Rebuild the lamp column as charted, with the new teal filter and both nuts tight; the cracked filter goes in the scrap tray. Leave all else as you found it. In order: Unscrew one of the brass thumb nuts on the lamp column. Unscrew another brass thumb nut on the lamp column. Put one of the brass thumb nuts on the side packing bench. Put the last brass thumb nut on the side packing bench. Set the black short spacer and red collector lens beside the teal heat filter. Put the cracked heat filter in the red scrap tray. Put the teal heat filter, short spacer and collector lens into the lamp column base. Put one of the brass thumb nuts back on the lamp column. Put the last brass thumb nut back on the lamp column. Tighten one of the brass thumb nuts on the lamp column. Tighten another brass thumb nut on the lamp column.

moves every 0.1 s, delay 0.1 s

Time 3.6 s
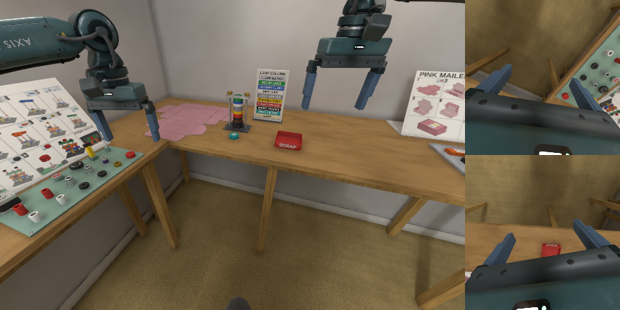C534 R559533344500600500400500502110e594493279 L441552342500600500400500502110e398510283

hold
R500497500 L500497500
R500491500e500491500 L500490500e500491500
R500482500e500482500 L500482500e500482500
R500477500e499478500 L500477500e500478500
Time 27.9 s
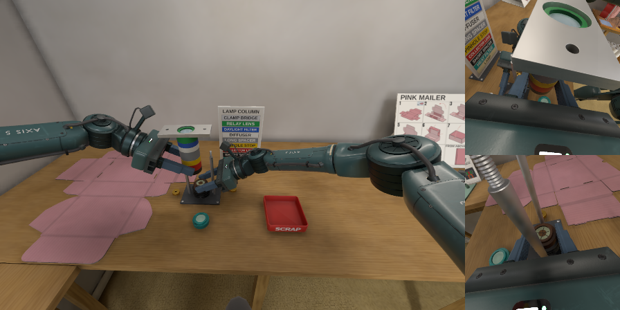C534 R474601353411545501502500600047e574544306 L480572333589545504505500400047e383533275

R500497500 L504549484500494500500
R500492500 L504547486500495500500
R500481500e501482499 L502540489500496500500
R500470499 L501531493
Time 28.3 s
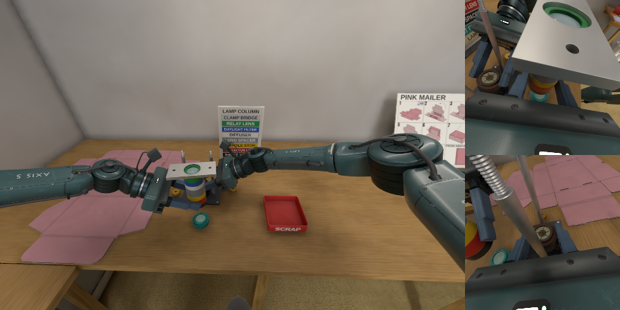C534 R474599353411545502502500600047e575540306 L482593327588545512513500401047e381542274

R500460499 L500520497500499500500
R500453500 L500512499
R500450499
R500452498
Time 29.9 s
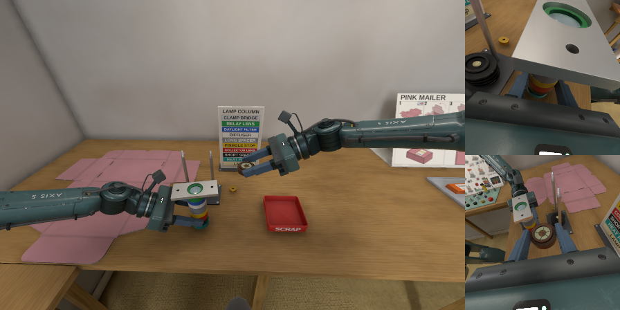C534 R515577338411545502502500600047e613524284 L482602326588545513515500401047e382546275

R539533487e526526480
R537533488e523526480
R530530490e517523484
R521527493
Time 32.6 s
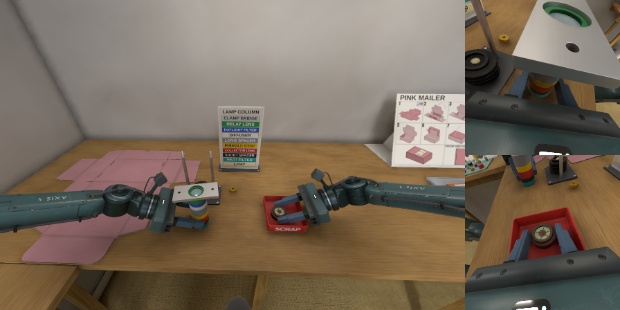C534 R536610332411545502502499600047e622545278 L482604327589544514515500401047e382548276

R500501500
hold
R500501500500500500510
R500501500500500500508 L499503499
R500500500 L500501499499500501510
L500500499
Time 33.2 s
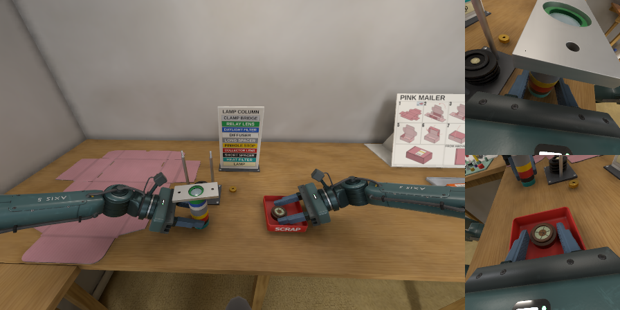C534 R536610332411545503503500600055e622545277 L482604327589545514515500401047e382548276

R500498500 L500500500500500501500e501496502
R502496500 Le501496502
R504492500 L500502500
R508486500 L499506499
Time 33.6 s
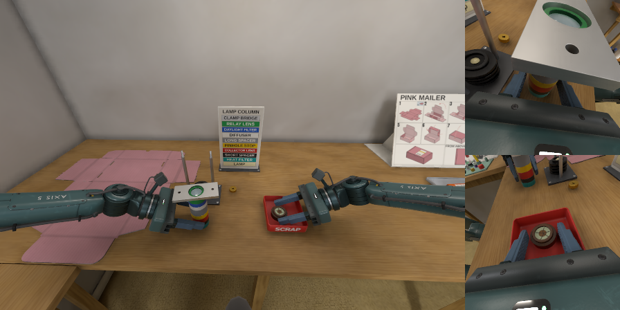C534 R537609332411545503503500600055e623544276 L483605327588545513515500401057e382547276

R510480501 L498510499500500500479
R508477504e503485495 L498508500
R502478509500499500497 L499504500
R491483517
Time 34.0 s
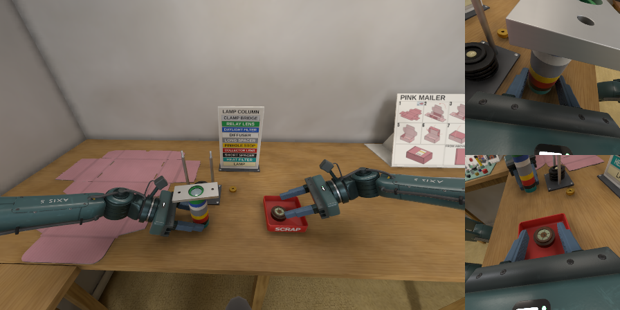C534 R540600333411545503503499600054e624539275 L482607327588545514515500401048e383549276

R480489525499500500497
R470494532
R464498535 L500501500
R460502534 L500498500
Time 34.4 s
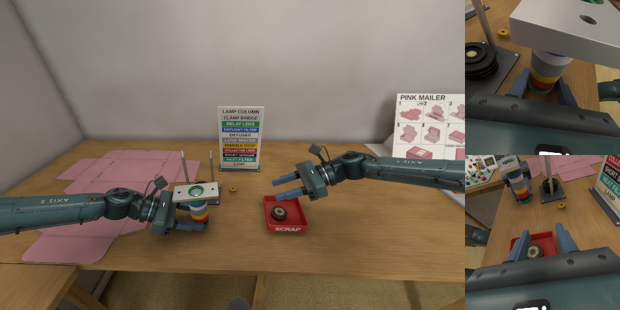C534 R530596345411545502502500600049e613539287 L482607327588545513515500401047e383549276

R460504530501501500497e463504529 L500492500
R464507521e467506524 L500481501
R469508514 L499470502500501499500
R477509507 L498462505500502499500
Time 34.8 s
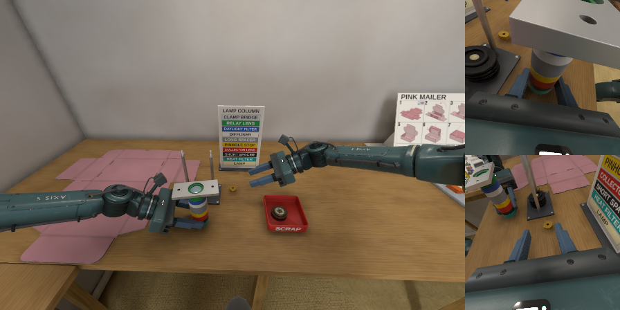C534 R513597356411545502502500600046e599542297 L482602327588546513515500401047e382544275

R485507503500500500500 L498457508500503500500e500478499
R493504500 L498453511500505500500e502477501
L497451514501506499500e504480503
L496450515500506499500
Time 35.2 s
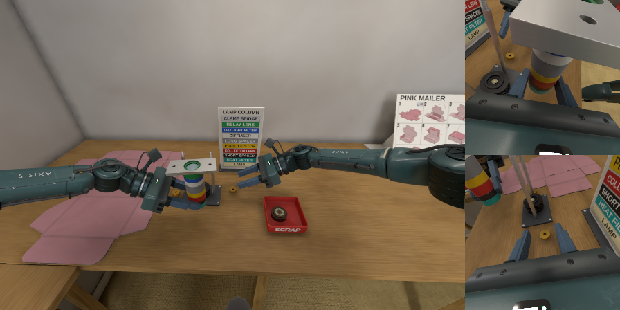C534 R507600357411545502502500600046e596544299 L481583331588546508509500400047e382535275

L497451515500506499500
L498456517500505499500
L498462522500504500500
L499474528500503500500
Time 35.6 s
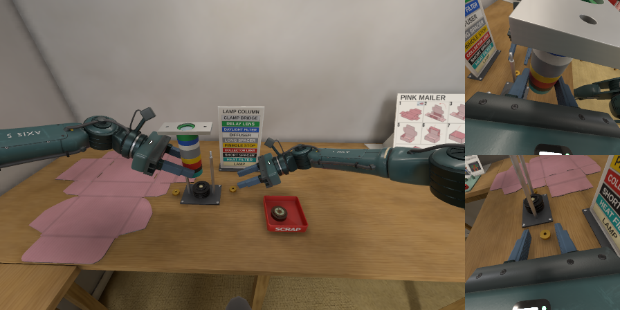C534 R507600357411545502502500600046e596544299 L479563338589545500500500400047e386529279

L500487532e519493520
L500504529
L500517523
L500529513
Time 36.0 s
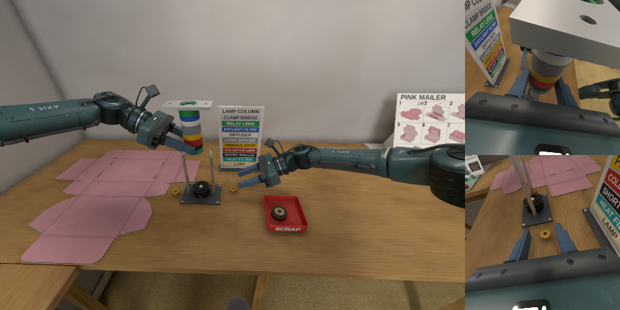C534 R507600357411545502502500600046e596544299 L479561350589546498498499400047e394529288

R500500500 L500537505501500500500
L499540501
L499540500
L499538499e503517505
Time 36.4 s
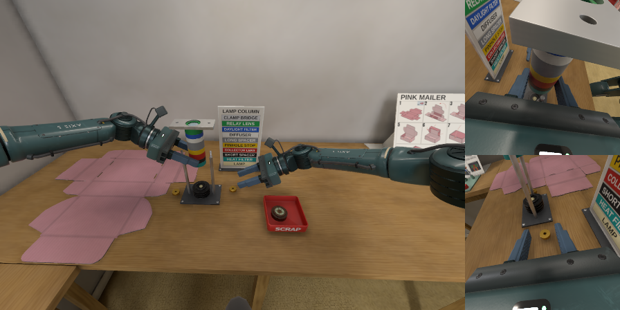C534 R508600357411545502502500600046e596544299 L479577353589546498498500400047e395538290

L499532499e503514504
L500523499e503509503
L499514499e501508502
L499505500e501504501
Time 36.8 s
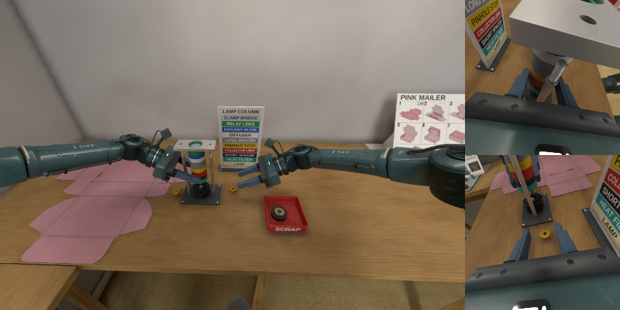C534 R507600357411545502502500600046e596544299 L479590353589545498498500400047e396543291

hold
L500499499
L500499499
hold
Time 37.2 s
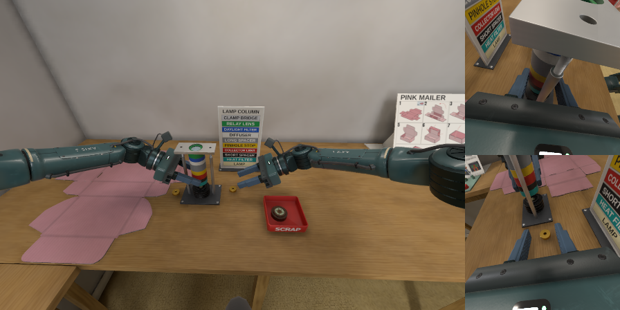C534 R508600357411545502502500600046e596544299 L479591353589546498498500400047e396543291

L500500500500500499500
L500501500
L500505500
L500508500
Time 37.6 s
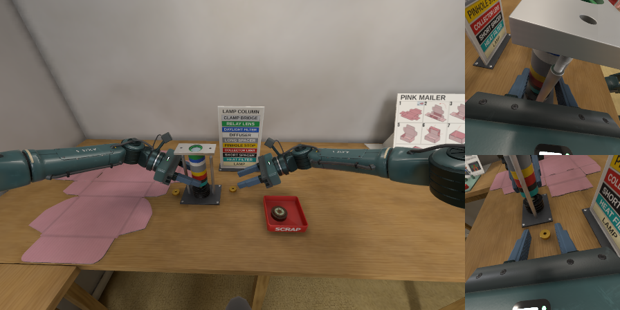C534 R508600357411545502502500600046e596544299 L479592353589545498498500400047e396544292

L500509499
L500508499
L500507500
L500508500500500500515
